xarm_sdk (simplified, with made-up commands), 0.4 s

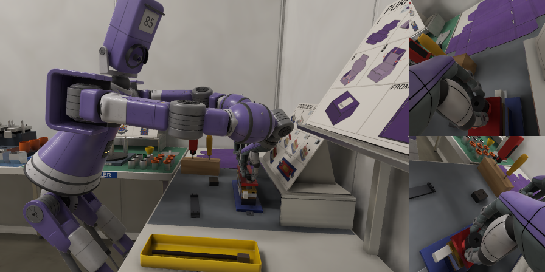R 574 -57 115, 0 2 -100, -53 85 1, 24, tips 15 27 125, 23 66 125, 7 65 126, -10 40 66. L 575 143 114, 0 0 -100, 46 -89 0, 24, tips 15 -27 125, 24 -66 126, 6 -67 125, -10 -40 66. Base. Camera 460 -887 382, -6 99 -16, 100 6 2
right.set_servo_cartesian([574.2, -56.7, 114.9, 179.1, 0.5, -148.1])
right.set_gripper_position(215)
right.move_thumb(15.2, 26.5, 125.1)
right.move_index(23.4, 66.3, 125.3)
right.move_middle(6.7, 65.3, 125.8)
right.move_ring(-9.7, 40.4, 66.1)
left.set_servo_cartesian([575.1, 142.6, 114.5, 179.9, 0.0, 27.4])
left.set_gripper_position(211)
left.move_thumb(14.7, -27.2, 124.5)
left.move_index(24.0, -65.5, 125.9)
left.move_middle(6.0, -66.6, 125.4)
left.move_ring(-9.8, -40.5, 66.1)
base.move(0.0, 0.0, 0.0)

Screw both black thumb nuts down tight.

right.set_servo_cartesian([574.4, -56.4, 114.7, 180.2, 0.1, -176.9])
right.set_gripper_position(57)
right.move_thumb(16.8, 46.8, 118.5)
right.move_index(22.7, 58.8, 123.1)
right.move_middle(5.6, 56.4, 122.0)
right.move_ring(-9.8, 40.4, 63.1)
left.set_servo_cartesian([574.9, 143.2, 114.6, 179.8, 0.0, -2.2])
left.set_gripper_position(53)
left.move_thumb(16.8, -45.9, 119.0)
left.move_index(22.2, -55.5, 122.8)
left.move_middle(6.0, -58.6, 122.1)
left.move_ring(-9.8, -40.5, 63.6)
base.move(0.0, 0.1, 0.0)
